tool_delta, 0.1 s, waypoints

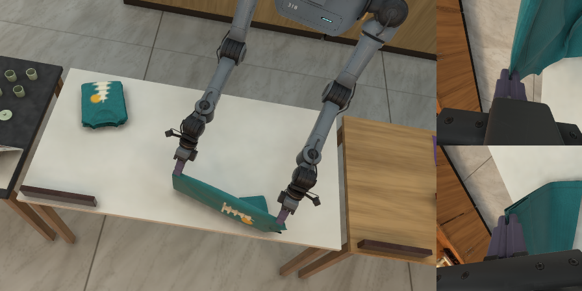R 2 1344 612, -23 83 -50, 34 55 76, 4. L 401 1344 430, -23 83 -51, 34 56 76, 4. Base. Camera 1555, 11 87 48, 99 -12 0

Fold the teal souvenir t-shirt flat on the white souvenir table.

R499501500500500500496 L499499499500500500497 B500500500
